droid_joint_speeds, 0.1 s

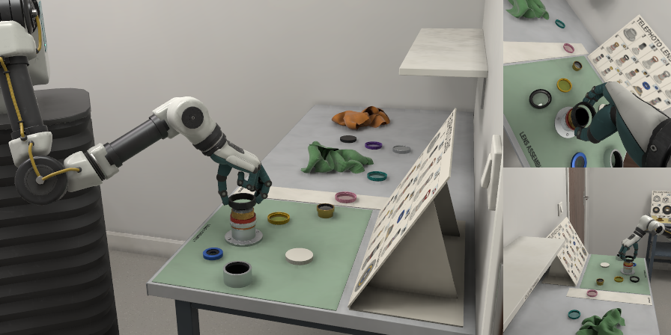R joints 1 21 115 14 -78 15, 446 -321 97, 1 1 -100, 99 -10 0, 53, tips 15 10 124, 24 78 126, 7 79 125, -10 42 56, -22 42 51. Torso joints 404. Base. Camera 159 -1483 604, 24 91 -34, 96 -27 -3

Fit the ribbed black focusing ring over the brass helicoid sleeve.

[-0.01, 0.01, -0.01, 0.00, 0.02, 0.00, 0.61, 0.000, 0.000, 0.000, 0.000, 0.000, 0.000, 0.000, 0.000, 0.000, 0.000, 0.000, 0.000, 0.000, 0.000, 0.000, 0.000, 0.000, 0.000, 0.00]
